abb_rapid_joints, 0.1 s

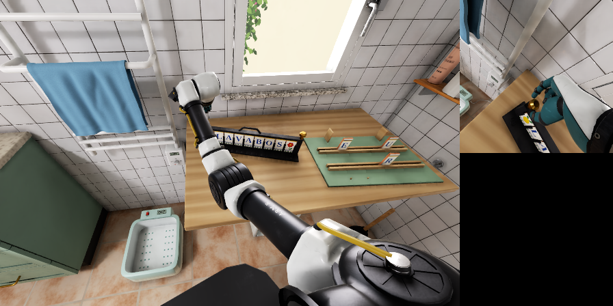R joints 58 -3 65 -8 -83 8, 694 -219 127, 0 0 -100, 99 -13 0, 16, tips 8 25 125, 22 68 125, 7 45 69, -10 42 61, -22 41 56. Torso joints 328. Base. Camera 91 -40 570, 62 -33 -72, -45 -89 2
MoveAbsJ [57.7,-3.1,65.1,-7.8,-83.3,7.7], vmax, fine, tool0;
g_MoveTo 16.3;
Set_thumb [7.6,25.2,125.3];
Set_index [22.5,67.9,125.4];
Set_middle [6.6,45.1,69.4];
Set_ring [-9.7,42.2,61.1];
Set_little [-21.6,41.1,55.6];
Set_torso [328.1];
Set_base [0.0,0.0,0.0];

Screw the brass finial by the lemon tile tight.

g_MoveTo 5.3;
Set_thumb [-1.4,33.2,124.3];
Set_index [31.5,59.9,124.4];
Set_middle [6.6,45.0,68.6];
Set_little [-21.0,41.2,54.8];
Set_base [0.1,0.1,0.0];
